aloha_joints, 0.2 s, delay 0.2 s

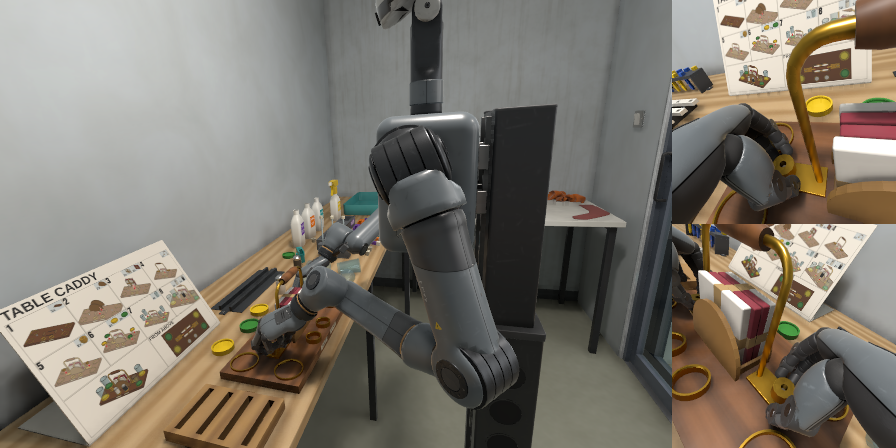R joints 4 69 -56 125 19 -23 55, 395 -135 47, -9 33 -94, 90 43 7, 30, tips 17 23 123, 26 70 124, 6 70 124, -13 40 66. L joints -23 18 -45 118 -41 -65 92, 396 94 50, 24 -25 -94, -82 -58 -6, 26, tips 17 -28 123, 26 -69 124, 6 -71 124, -13 -42 58. Torso joints 738. Base. Camera 16 722 545, 30 -91 -27, -95 -29 -6
[-0.398, 0.313, -0.794, 2.060, -0.718, -1.136, 1.604, 0.27, 0.017, -0.028, 0.123, 0.026, -0.069, 0.124, 0.006, -0.071, 0.124, -0.013, -0.042, 0.058, 0.065, 1.211, -0.980, 2.180, 0.325, -0.400, 0.959, 0.32, 0.017, 0.023, 0.123, 0.026, 0.070, 0.124, 0.006, 0.070, 0.124, -0.013, 0.040, 0.066, 0.738, 0.000, 0.000, 0.000]

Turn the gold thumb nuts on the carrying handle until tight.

[-0.327, 0.196, -0.858, 1.945, -0.859, -1.411, 1.894, 0.22, 0.017, -0.030, 0.123, 0.026, -0.066, 0.125, 0.006, -0.068, 0.124, -0.014, -0.041, 0.066, 0.578, 1.349, -1.388, 2.156, 1.072, -0.227, 0.311, 0.25, 0.017, 0.027, 0.123, 0.026, 0.068, 0.124, 0.006, 0.069, 0.124, -0.013, 0.040, 0.066, 0.738, 0.000, 0.000, 0.000]
